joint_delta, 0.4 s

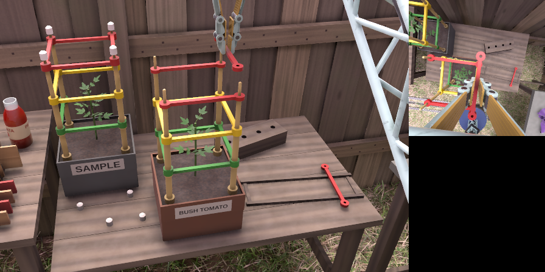R joints 56 46 59 0 75 2, 568 -803 554, 0 0 -100, -85 -52 0, 10. Torso joints 166. Base. Camera 289 210 1000, 26 -77 -58, -95 -33 1

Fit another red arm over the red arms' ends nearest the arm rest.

R500476555500469500490 B500500500
